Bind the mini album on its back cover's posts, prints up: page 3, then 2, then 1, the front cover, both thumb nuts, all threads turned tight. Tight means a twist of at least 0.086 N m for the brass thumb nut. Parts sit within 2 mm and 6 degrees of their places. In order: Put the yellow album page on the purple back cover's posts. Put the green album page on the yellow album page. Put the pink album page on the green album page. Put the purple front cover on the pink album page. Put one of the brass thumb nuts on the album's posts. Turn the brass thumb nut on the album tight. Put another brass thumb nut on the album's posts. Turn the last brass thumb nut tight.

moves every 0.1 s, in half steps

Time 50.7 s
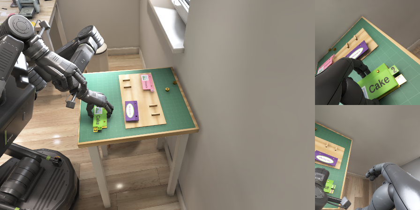C544 R434625391500600500599500484075t515502624i523592626m507591625r490541566l479539560e397605322 L445690420498600504401499484057t515489625i524417625m506418625r490458558l478459553e427634492

L496518498
hold
L498502499
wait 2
L498498499t500497500i500501500m500502500
L498496499t500499500i500501500m500501500
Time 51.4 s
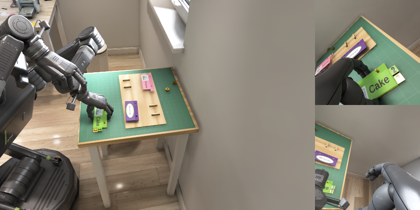C544 R434625391500600500599500484075t515502624i523592626m507591625r490541566l479539560e397605322 L445693420499600504401499484057t515489625i524417625m506418625r490458558l478459553e428635492

L498494499t500501500i500499500m500499500
L498490499t500502500i500498500m500498500
L498476499t500502500i500497500m500497500
L498460499t500503500i500497500m500497500
L504448506t500507500i500493500m500493500r500500502l500500502e482482514
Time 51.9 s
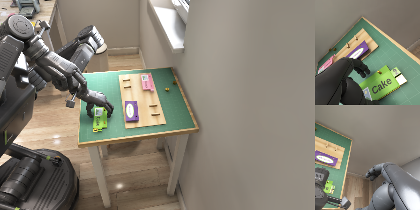C544 R434625391500600500599500484075t515502624i523592626m507591625r490541566l479539560e397605322 L445688420499600504401499484063t515492625i524414625m506415625r490458558l478459553e427634493

L514448518r500501505e475484524
L528460538l501502503e472504540
L540476555498500499500m500498500r500501505l501502503
L551488569r500500502l501501503
L558490577r500500502
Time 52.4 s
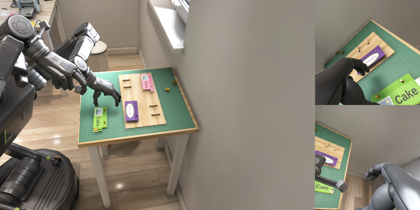C544 R434626391500600500599500484075t515502624i523592626m507591625r490541566l479539560e397605322 L454680431498600503401499484075t515498625i524409625m506408625r490460565l479461558e419636504

L560492578499500497500l500500502
L560492578
L560492578e466530539
L561492580e467522533
L561492580499500497500
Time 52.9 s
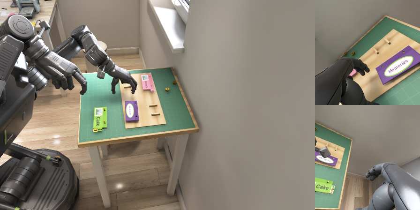C544 R434625391500600500599500484075t515502624i523592626m507591625r490541566l479539560e397605322 L471678452499600502401499484075t515498625i524409625m506408625r490460566l478461560e409646516

L561492580
L559492580499500497500
L560492578
L560494578
L559494575499500497500
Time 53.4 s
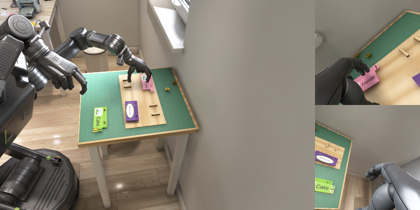C544 R434625391500600500599500484075t515502624i523592626m507591625r490541566l479539560e397605322 L486677472500600501401500484075t515498625i524409625m506408625r490460566l478461560e406651520

L551502569e500502500
L540512555
L524522534
L511526514
L503516504
